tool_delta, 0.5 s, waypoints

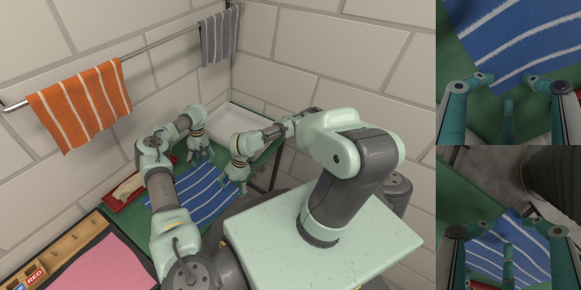R 41 772 521, -10 99 0, -49 -5 -87, 52, tips 0 -34 146, 30 17 147, -29 17 147. L -100 779 663, 0 99 -11, -66 -8 -75, 52, tips 0 34 147, 29 -17 146, -30 -17 147. Base. Camera 1625, -2 72 70, 100 3 0

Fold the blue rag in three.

R497500500500500500501t500499500i500500500m499500500 L500499502500501428501t500500500i500500500m500500500 B500500500
